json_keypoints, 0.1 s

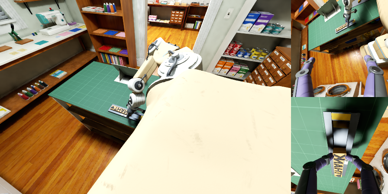R 268 -372 900, 35 -10 -93, 2 99 -10, 27, tips 0 -22 145, 0 22 146. L 289 45 1251, 25 -58 -77, -88 19 -43, 126, tips 0 75 146, 0 -74 147. Base. Head -70 50. Camera 42 -74 1504, 22 -60 -77, -94 -34 0
{"right": {"points": [225.6, -360.5, 1011.7, 267.7, -395.7, 902.4, 268.4, -348.8, 897.7], "thumb": [0.0, -22.1, 145.4], "index": [0.0, 21.6, 146.2]}, "left": {"points": [258.3, 114.5, 1344.1, 224.4, 58.3, 1219.8, 353.2, 30.8, 1283.1], "thumb": [0.0, 74.6, 146.0], "index": [0.0, -74.1, 146.5]}, "base": [0.0, 0.0, 0.000], "head": [-1.222, 0.873]}

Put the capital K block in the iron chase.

{"right": {"points": [226.3, -370.0, 1009.3, 268.6, -389.4, 897.5, 269.0, -357.1, 896.8], "thumb": [0.0, 4.0, 133.9], "index": [0.0, -16.1, 126.6]}, "left": {"points": [257.8, 114.3, 1344.0, 224.1, 58.0, 1219.8, 352.8, 30.5, 1283.3]}, "base": [0.0, 0.0, 0.001]}
